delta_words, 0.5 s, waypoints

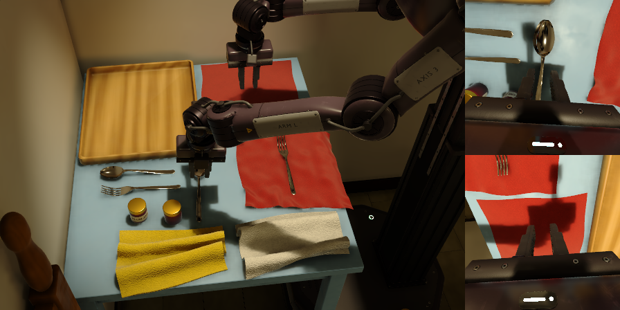R 42 907 1044, 0 100 0, -99 0 -12, 24. L -79 977 799, -8 99 10, 99 7 7, 24. Base. Camera 1039, 0 75 66, 100 0 0

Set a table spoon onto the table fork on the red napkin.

R right 0 L left 4 down 47 tipaway 0 B500500500
